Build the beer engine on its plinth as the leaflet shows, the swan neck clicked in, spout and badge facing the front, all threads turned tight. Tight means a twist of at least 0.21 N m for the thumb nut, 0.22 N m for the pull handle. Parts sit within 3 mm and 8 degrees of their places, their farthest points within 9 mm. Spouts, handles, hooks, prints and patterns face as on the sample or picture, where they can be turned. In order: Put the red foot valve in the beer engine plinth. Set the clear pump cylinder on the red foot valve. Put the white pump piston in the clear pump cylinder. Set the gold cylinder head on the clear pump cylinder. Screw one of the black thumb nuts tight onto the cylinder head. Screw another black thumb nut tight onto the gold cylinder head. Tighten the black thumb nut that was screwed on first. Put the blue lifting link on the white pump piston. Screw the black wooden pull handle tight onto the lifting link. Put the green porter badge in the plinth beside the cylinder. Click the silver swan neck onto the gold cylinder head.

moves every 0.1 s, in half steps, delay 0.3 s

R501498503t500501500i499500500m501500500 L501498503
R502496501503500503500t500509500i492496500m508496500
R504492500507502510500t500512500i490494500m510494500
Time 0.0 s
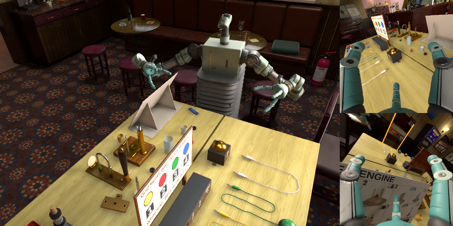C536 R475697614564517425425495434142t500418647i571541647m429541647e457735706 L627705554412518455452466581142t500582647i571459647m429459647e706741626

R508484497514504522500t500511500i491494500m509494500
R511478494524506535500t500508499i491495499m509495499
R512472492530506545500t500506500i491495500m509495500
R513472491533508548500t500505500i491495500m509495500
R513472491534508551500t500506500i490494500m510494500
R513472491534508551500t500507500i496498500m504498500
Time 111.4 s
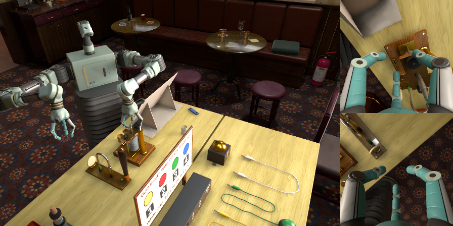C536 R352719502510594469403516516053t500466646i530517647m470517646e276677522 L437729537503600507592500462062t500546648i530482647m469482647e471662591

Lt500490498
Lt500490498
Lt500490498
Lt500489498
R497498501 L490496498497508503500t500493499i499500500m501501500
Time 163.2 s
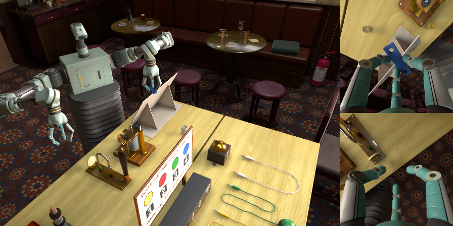C536 R353719490512594469402516509053t500466646i530517647m470517646e276676508 L465690569499600500418500442028t500525647i518489645m482489646e485644635

B527437552
B528435553
B527435553
B526436553
B525439550
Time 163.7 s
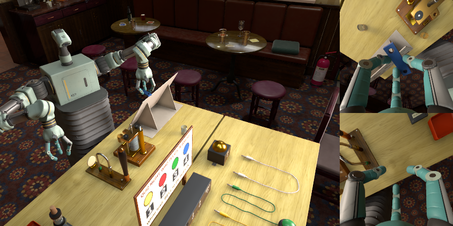C536 R360719464518594472402516492053t500466646i530517647m470517646e281676470 L456690561500600500430500429028t500525647i518489645m482489646e465644631

B524443546
B521448542
B518455537
B514463530
B511472523
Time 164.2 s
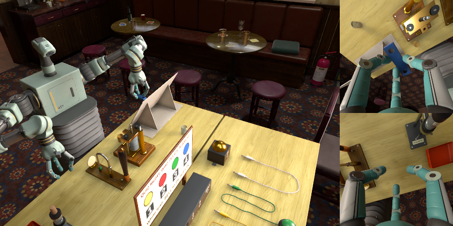C536 R371720439523594476405516474053t500466646i530517647m470517646e293676430 L448690551500600501444500417028t500525647i518489645m482489646e444644622

B507481515
B504490508
hold
hold
hold
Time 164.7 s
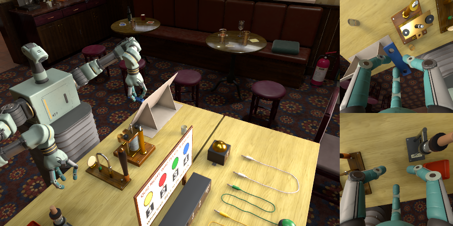C536 R378720427525594478407516466053t500466646i530517647m470517646e303676409 L445690546500600501451500413028t500525647i518489645m482489646e433644616

hold
hold
L497502488
L497510477
L496524452500502500500
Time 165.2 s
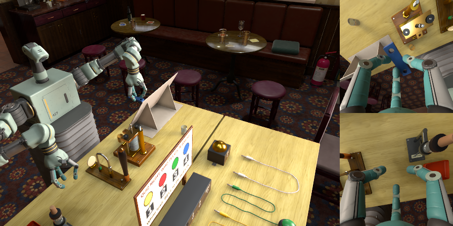C536 R379719428525594478408516465053t500466646i530517647m470517646e303676408 L445690547500600500452500412028t500525647i518489645m482489646e433644615

L496536428
L495550401500504500500
L494558383
L492564382498504499500
L493562396
